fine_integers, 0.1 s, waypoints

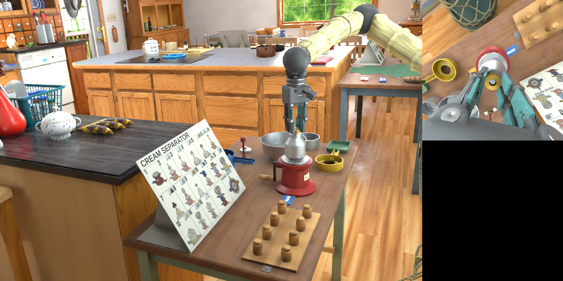R 588 -52 238, 1 -1 -100, 70 72 0, 30. Base. Camera 206 1205 668, 47 -82 -34, -88 -48 -7
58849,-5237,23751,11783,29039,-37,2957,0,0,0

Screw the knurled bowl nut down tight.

58819,-5199,23805,22901,21457,-91,0,1,5,2
